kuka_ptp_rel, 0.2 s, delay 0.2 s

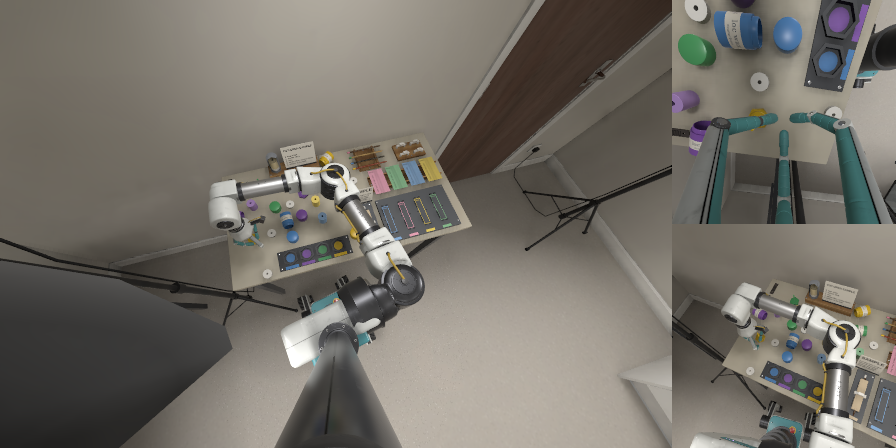R joints 85 3 -83 86 -97 96 113, 433 163 111, 0 0 -100, -86 51 0, 22, tips 0 -17 200, 15 8 199, -15 9 199. Torso joints 376. Camera 49 -27 1015, 33 -15 -93, -42 -91 0

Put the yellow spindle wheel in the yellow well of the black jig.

PTP_REL {A1 -0.35, A2 -1.34, A3 -0.46, A4 -4.01, A5 -0.61, A6 -0.96, A7 -2.63}
GRIP(22.1)
